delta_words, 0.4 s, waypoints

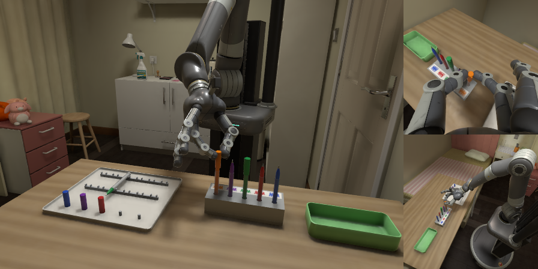R 44 244 604, 25 63 -73, -93 -5 -37, 8, tips 0 -17 176, 30 95 176, 0 14 178, -30 95 176. Camera 406, 1 32 95, 100 -2 0

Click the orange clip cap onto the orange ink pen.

R down 12 close 8t500511496i500500500m500483493r500500500
